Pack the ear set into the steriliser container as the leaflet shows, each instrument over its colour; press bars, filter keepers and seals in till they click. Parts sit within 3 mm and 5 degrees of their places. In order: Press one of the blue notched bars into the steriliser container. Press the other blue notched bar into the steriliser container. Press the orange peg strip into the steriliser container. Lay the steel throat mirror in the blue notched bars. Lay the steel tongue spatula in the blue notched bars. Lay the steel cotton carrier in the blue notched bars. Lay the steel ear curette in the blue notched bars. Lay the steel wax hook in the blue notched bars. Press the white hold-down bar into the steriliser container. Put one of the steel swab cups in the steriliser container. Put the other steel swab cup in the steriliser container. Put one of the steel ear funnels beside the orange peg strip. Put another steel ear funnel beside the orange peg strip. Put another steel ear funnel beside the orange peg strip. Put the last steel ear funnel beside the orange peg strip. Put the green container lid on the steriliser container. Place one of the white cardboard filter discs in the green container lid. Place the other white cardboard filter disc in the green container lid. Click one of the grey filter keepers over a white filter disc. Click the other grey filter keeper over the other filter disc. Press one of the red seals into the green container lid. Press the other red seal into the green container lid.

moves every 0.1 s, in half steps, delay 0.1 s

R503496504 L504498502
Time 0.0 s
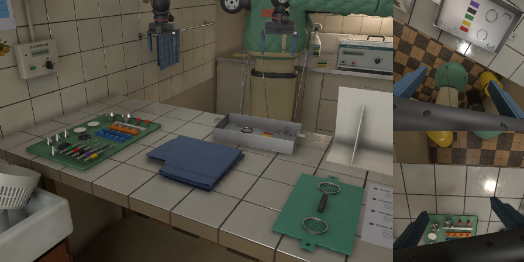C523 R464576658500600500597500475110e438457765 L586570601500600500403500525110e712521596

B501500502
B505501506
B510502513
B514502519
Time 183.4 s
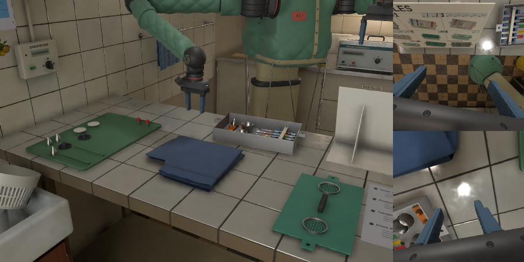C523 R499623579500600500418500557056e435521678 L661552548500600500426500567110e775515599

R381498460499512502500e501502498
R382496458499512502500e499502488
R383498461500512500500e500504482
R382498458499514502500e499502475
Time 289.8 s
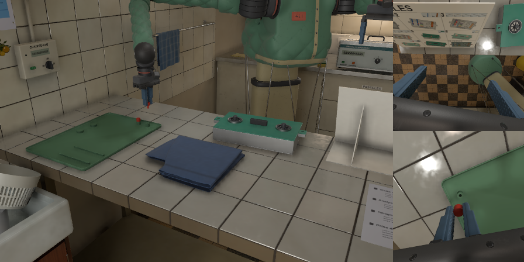C523 R452620598500600500436500423016e440509712 L661552549500600500426500567110e776514600

R603468470500506500500e488510444
R619484464500506500500e484516427
R626494465500508500500e483526419
R623496466500508500500
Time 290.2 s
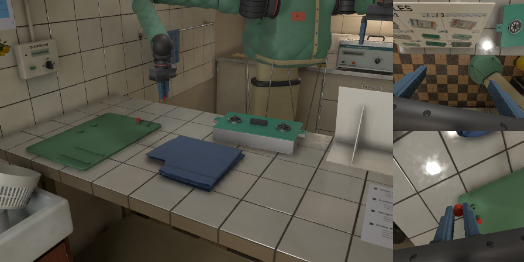C523 R473613592500600500433500426016e438510704 L661552548500600500426500567110e775514599

R623498466501508498500
R626496465501508498500
R626498465498508499500
R625498467498508499500
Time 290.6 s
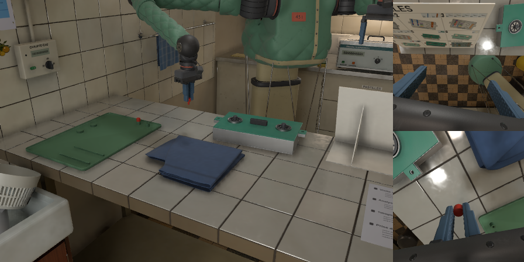C523 R499613584500600501428500431016e436515685 L661552548500600500426500567110e775514599

R625500467500508500500
R626500465500508500500
R624502464500508500500
R621504465498508499500
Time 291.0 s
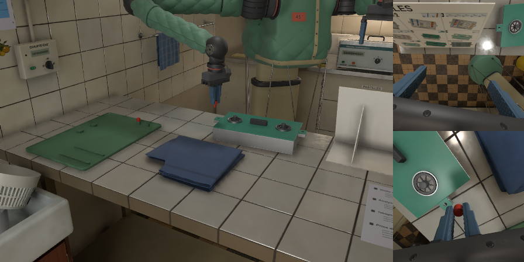C523 R526613576499600500424500435016e437522658 L661552548500600500426500567110e775514599

R622504468498506499500e540534356
R622504468500506500500
R624504464500508500500
R622510468500508500500
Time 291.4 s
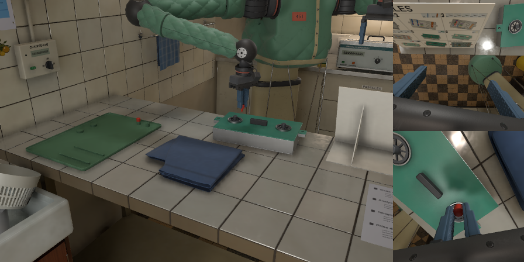C523 R552615567499600500421500439016e446529628 L661552548500600500426500567110e775514599

R620508467498508499500e582532367
R620510467498508499500e587530374
R620510467499508497500e590534385
R611512471501506498500e591530396
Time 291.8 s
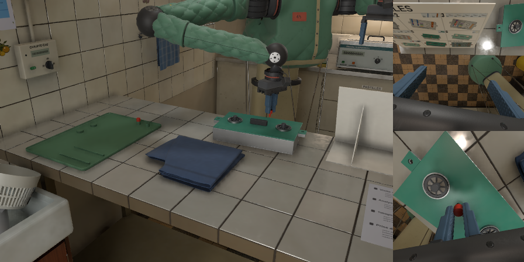C523 R578617560499600500417499444016e462536600 L661552548500600500426500567110e775514599

R596510475500506500500
R581506478
R564504485498504499500
R543502491
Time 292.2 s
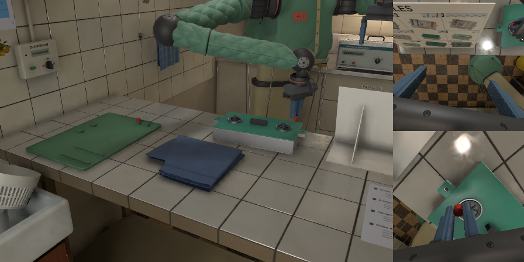C523 R599620553500600501415500448016e479541582 L661552548500600500426500567110e775514599

R525500495
R512498499
hold
hold
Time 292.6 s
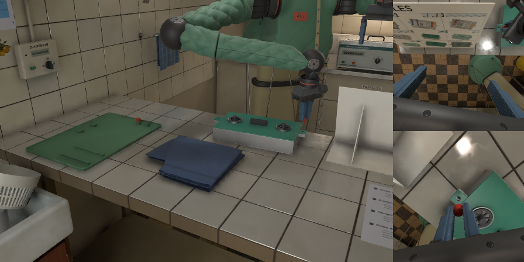C523 R606621552500600500414500449016e484543577 L661552548500600500426500567110e775514599

hold
R501508503
R501520503
R501530503
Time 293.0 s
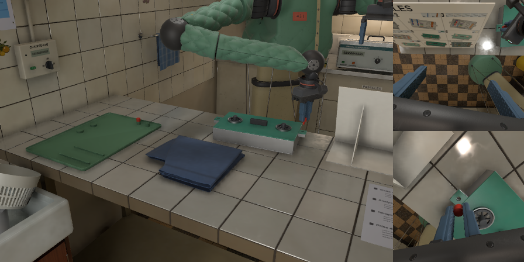C523 R606622552500600500414500449016e484544577 L661552548500600500426500567110e775514599

R501534503e513514493
R503530504
R503522504
R501516503
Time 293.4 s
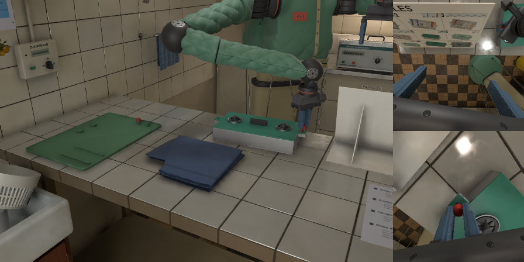C523 R606630552500600500414500449016e485546577 L661552548500600500426500567110e775514599

R501516503
R503520504
R503518504
R503516504
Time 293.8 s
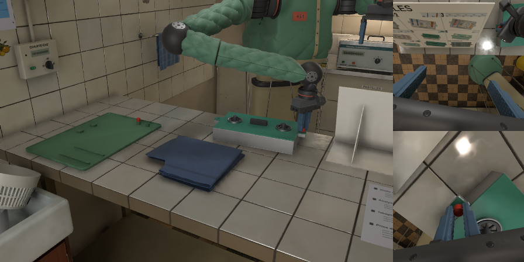C523 R606632551500600500414500449016e486548577 L661552548500600500426500567110e775514599

hold
R503504504
R503500504
R503498504
hold
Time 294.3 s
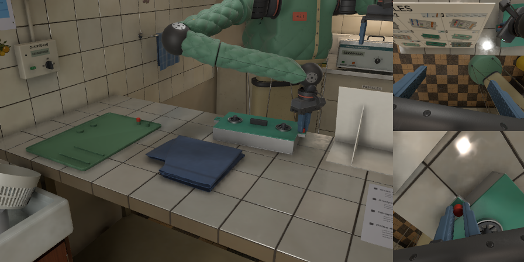C523 R606633551500600500414500449016e486548577 L661552548500600500426500567110e775514599

hold
R503498504500500500511
hold
hold
hold
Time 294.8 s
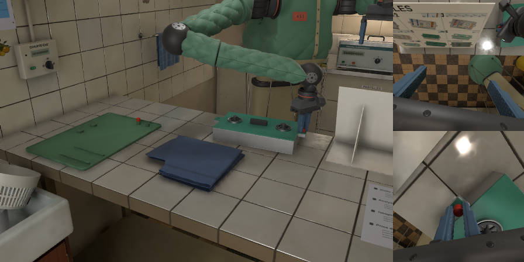C523 R606633551500600500414500449016e486548577 L661552548500600500426500567110e775514599

hold
hold
R503490504
R503480504
R500464504
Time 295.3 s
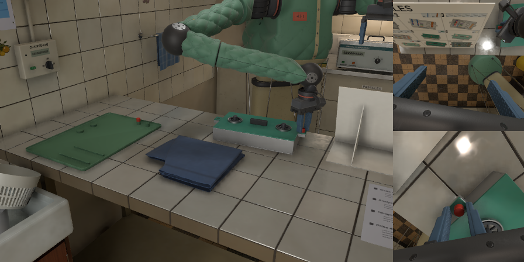C523 R606632552500600500414500449027e486548577 L661552548500600500426500567110e775514599

R495444504
R479434510500502500523e482468509
R452438518
R423458528
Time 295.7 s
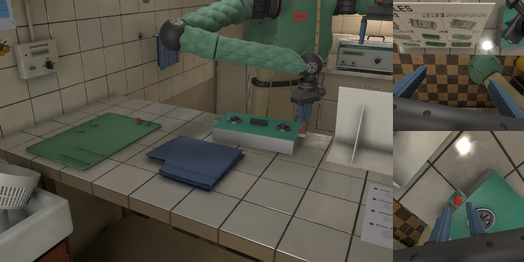C523 R604622552500600500414500450027e483543579 L661552548500600500426500567110e775514599

R396480537
R385494540
R380498542
R383498539e424470605
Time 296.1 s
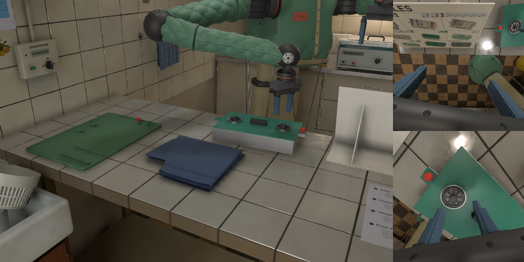C523 R583617559500600500413500450050e464538597 L661552548500600500426500567110e775514599

R381498540
R380496542
R380496542
R382498541
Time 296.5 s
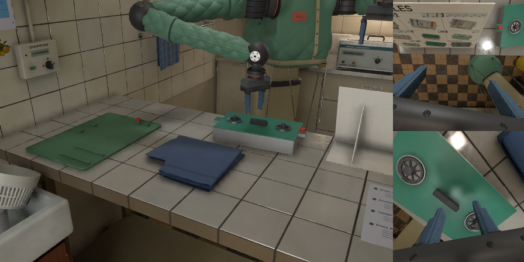C523 R557617567501600500413500450050e448531624 L661552548500600500426500567110e775514599

R380498542
R378498541
R378500541
R382504541e485472609
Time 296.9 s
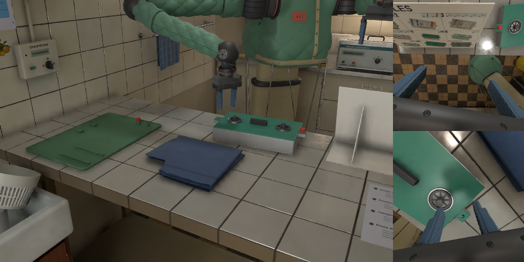C523 R530617576501600500413501450050e438523654 L661552548500600500426500567110e775514599

R382506541e491476605
R383508539e496474595
R383510539e501474586
R382512541499500502500e506476577
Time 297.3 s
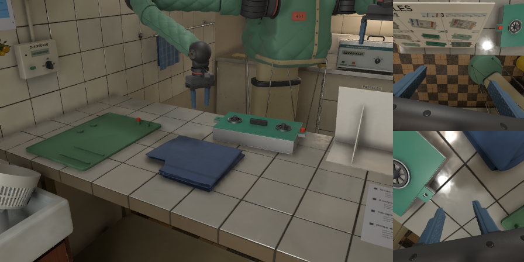C523 R504619584501600500414501450050e435516680 L661552548500600500426500567110e775514599

R380514542e507480573
R382516541e508478558
R381520540e509482549
R383520539e508488542
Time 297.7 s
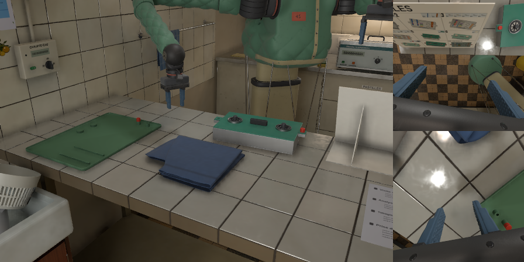C523 R478623593500600500414500450050e437510698 L661552548500600500426500567110e775514599

R385520540e507490535
R388520539e506494523
R397518535e503496515
R420520529e501502507
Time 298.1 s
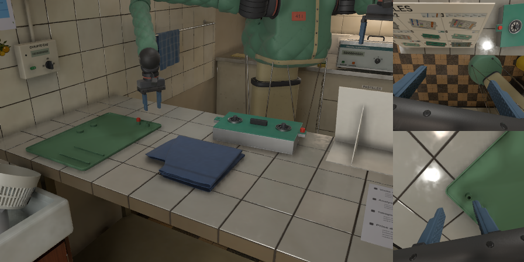C523 R453628601500600500414500450050e439507709 L661552548500600500426500567110e775514599

R442526522
R468530515
R486524506
R496512503
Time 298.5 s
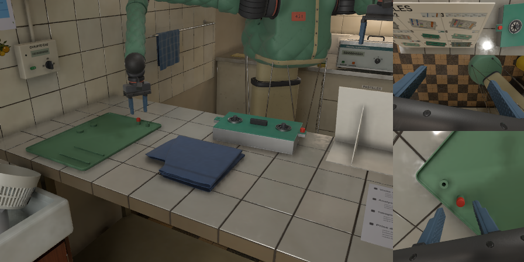C523 R439634605500600500414500450050e440507710 L661552548500600500426500567110e775514599

hold
hold
hold
R504504502500500500477
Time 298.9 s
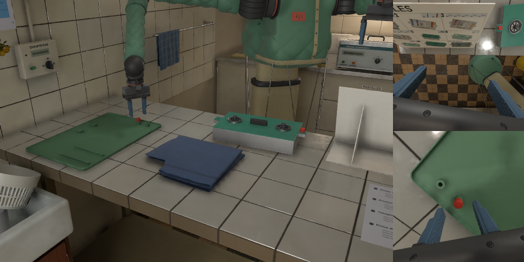C523 R438636605500600500413500450050e439507709 L661552548500600500426500567110e775514599

R504512502
R502518501
R502520501e494516477
R501518503
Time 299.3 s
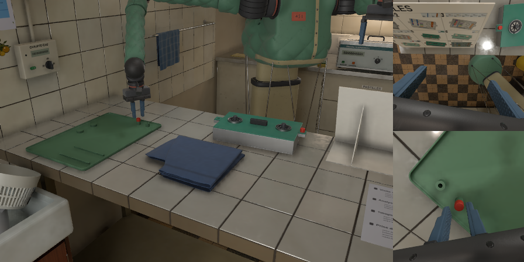C523 R439639605500600500414500450027e439508707 L661552548500600500426500567110e775514599

R501512503
R501504503
hold
hold
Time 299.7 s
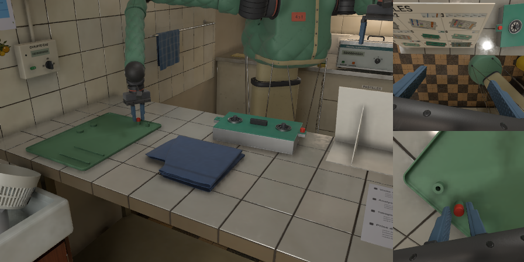C523 R439643605500600500414500450027e439509705 L661552548500600500426500567110e775514599

R501496503500500500473
hold
hold
hold
hold
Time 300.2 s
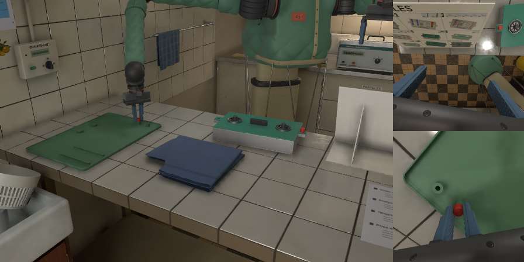C523 R438643605500600500413500450017e439509705 L661552548500600500426500567110e775514599

hold
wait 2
R502484501
R502470501
R501446503e503494515
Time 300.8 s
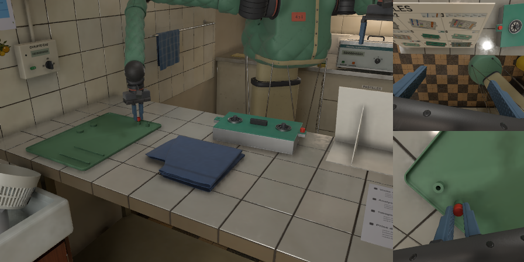C523 R438641605500600500414500450016e439509706 L661552548500600500426500567110e775514599

R503426504e507492530
R510410503e509486531
R521410499e508486524
R542420492e504490513
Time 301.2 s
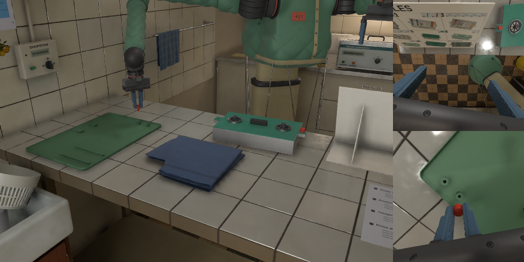C523 R440625605500600500414500450016e441506714 L661552548500600500426500567110e776514600

R567432487e500494496
R599456481e493500478
R623478480e488508462
R631494477e483516444
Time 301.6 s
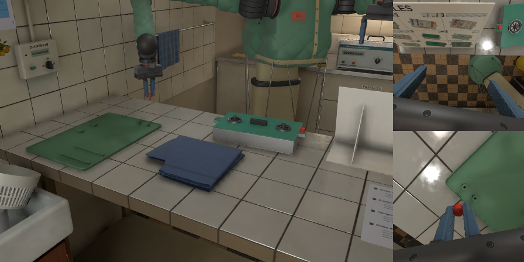C523 R456613601500600500414500450016e442504716 L661552548500600500426500567110e775514599

R636498475e481522432
R633504478e480522420
R634508479e480526407
R631512477e481532396
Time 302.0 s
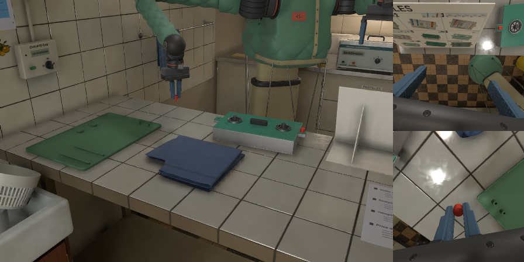C523 R485614596500600500413500450016e439507704 L661552548500600500426500567110e775514599

R631514477e485538384
R624516478e490538378
R610518482e498540380
R592516486
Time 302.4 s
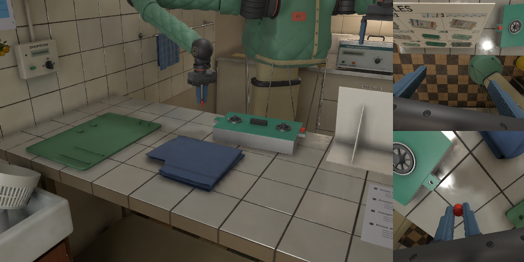C523 R512618591500600500413500450016e436514682 L661552548500600500426500567110e775514599

R571512489
R547506495
R530502498
R513500500
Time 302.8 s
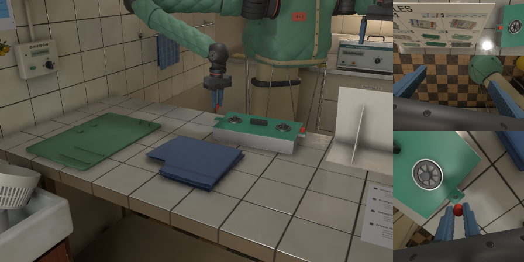C523 R526621588500600500414500450016e436519665 L661552548500600500426500567110e775514599

R505498503
hold
hold
R501508503
R503520504
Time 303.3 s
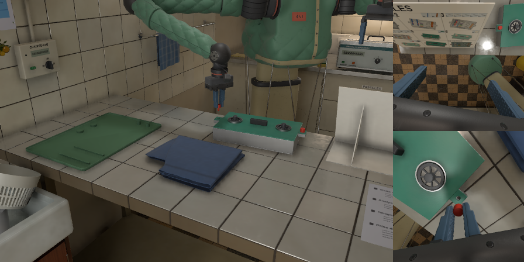C523 R527621588500600500414500450016e436520664 L661552548500600500426500567110e775514599

R503530504
R501534503
R501528503
R501520503
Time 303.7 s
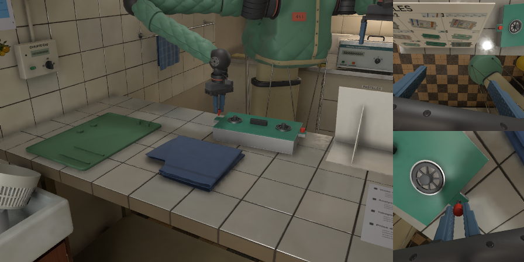C523 R527627588500600500414500450016e437521660 L661552548500600500426500567110e775514599

R503518504
R503518504
R503516504
R503516504
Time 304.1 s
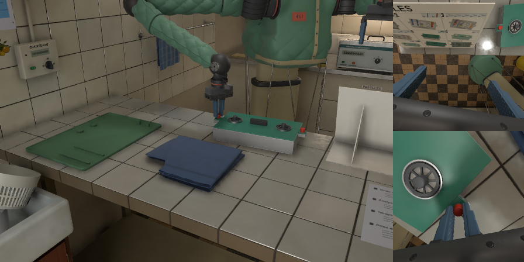C523 R526632588500600500413500450016e437522658 L661552548500600500426500567110e775514599

R503514504
hold
R503502504
R503498504
hold
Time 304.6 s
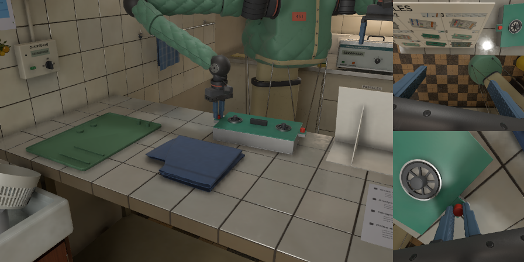C523 R526633588500600500413500450016e437522658 L661552548500600500426500567110e775514599

hold
hold
R503496504
hold
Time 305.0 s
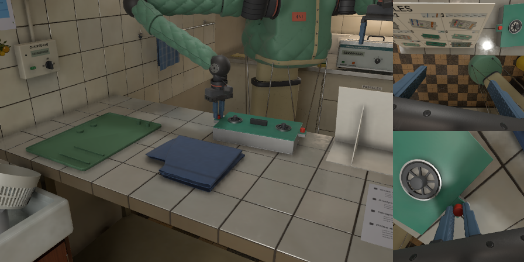C523 R526633588500600500413500450016e437522658 L661552548500600500426500567110e775514599

hold
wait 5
R501496503500500500511
hold
hold
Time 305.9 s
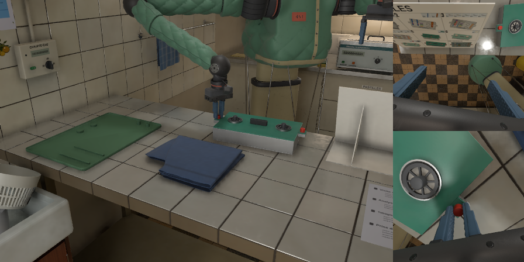C523 R526633588500600500413500450026e437522658 L661552548500600500426500567110e775514599

hold
R501496503
R503486504
R503472504
R504450502
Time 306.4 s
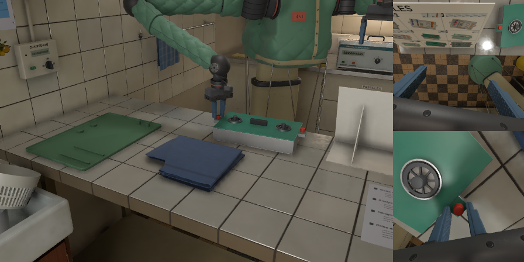C523 R526632588500600500413500450027e437522658 L661552548500600500426500567110e775514599

R503432499
R498420490
R495416479500500500540
R491418464500498500540
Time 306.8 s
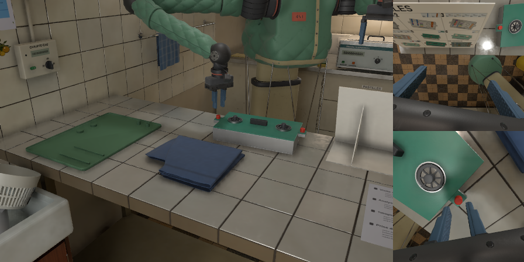C523 R526619587500600500413500450027e436519664 L661552548500600500426500567110e775514599

R487422451500500500540
R488434453500500500528
R490448463
R494466477
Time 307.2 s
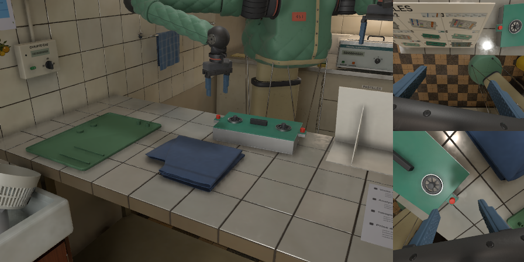C523 R524603577500600500414500449070e436518664 L661552548500600500426500567110e775514599

R499478488
hold
R502494501
hold
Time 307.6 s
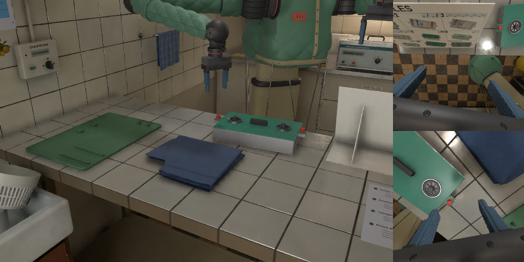C523 R523598574500600500414500449070e436518663 L661552548500600500426500567110e775514599

hold
hold
hold
hold
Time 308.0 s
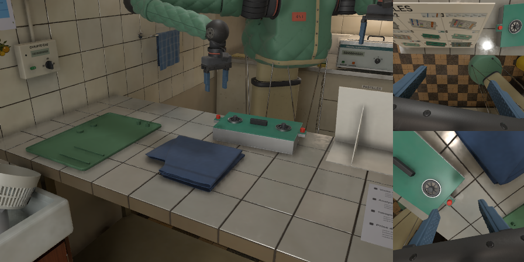C523 R523598574500600500414500449070e436519663 L661552548500600500426500567110e775514599

hold
hold
hold
hold
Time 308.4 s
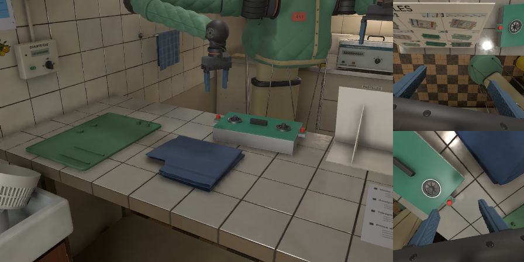C523 R523598574500600500414500449070e436518663 L661552548500600500426500567110e775514599

done
